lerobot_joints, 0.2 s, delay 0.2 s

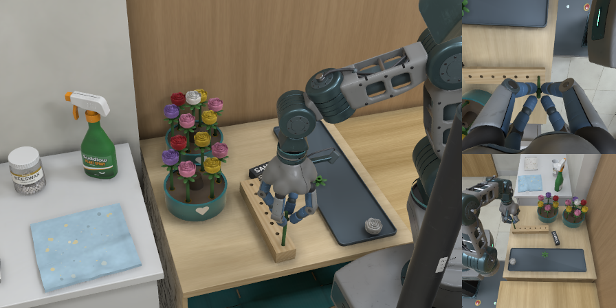R joints 22 -97 5 118 0 57 -62, 297 243 133, 0 0 -100, -73 68 0, 18, tips 0 -18 158, 19 0 157, 0 18 157, -18 0 157. Torso joints 531. Base. Camera -561 643 1059, 74 -24 -63, -29 -96 2
{"j1.pos": 22.1, "j2.pos": -97.0, "j3.pos": 4.8, "j4.pos": 118.4, "j5.pos": 0.0, "j6.pos": 57.0, "j7.pos": -62.2, "grip.pos": 11, "thumb_x.pos": 0.0, "thumb_y.pos": -18.4, "thumb_z.pos": 157.8, "index_x.pos": 18.6, "index_y.pos": 0.0, "index_z.pos": 157.2, "middle_x.pos": 0.0, "middle_y.pos": 18.5, "middle_z.pos": 157.3, "ring_x.pos": -18.1, "ring_y.pos": 0.0, "ring_z.pos": 156.9, "t1.pos": 531.5, "forward.pos": 0.0, "left.pos": 0.0, "turn_left.pos": 0.0}

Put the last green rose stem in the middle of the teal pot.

{"j1.pos": 22.1, "j2.pos": -97.0, "j3.pos": 4.8, "j4.pos": 118.4, "j5.pos": 0.1, "j6.pos": 57.0, "j7.pos": -62.2, "grip.pos": 4, "thumb_x.pos": 0.0, "thumb_y.pos": -12.4, "thumb_z.pos": 156.7, "index_x.pos": 13.0, "index_y.pos": 0.0, "index_z.pos": 157.3, "middle_x.pos": 0.0, "middle_y.pos": 13.5, "middle_z.pos": 157.3, "ring_x.pos": -14.2, "ring_y.pos": 0.0, "ring_z.pos": 156.9, "t1.pos": 531.4, "forward.pos": 0.0, "left.pos": 0.0, "turn_left.pos": 0.0}
